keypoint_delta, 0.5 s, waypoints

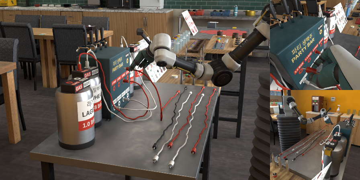R -20 374 1537, -65 75 8, 8 -4 100, 2, tips 16 35 124, 16 60 125, 7 45 63, -10 42 56, -22 41 51. Base. Camera 630, 0 30 95, 100 0 0

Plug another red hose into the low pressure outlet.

R477581566540524538547523528t502518494i503482493m500500500r500500500l501499501 B500500500
